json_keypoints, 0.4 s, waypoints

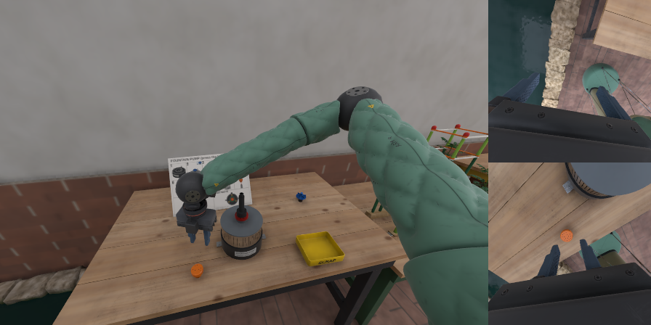R 569 40 160, 1 1 -100, -39 -92 -1, 40. L 387 578 342, 0 0 -100, 0 -100 0, 110. Base. Camera 148 -14 641, 88 -19 -44, -21 -98 1
{"right": {"points": [568.1, 39.8, 279.7, 580.8, 67.9, 160.0, 557.5, 13.0, 159.5]}, "left": {"points": [386.8, 577.6, 462.4, 386.7, 512.8, 342.3, 386.6, 642.8, 342.4]}, "base": [0.0, 0.0, 0.000]}

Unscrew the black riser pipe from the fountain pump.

{"right": {"points": [599.4, -11.4, 357.8, 622.2, 7.9, 237.8, 577.1, -31.1, 237.8]}, "left": {"points": [386.8, 577.5, 462.1, 386.7, 512.8, 342.0, 386.7, 642.8, 342.3]}}
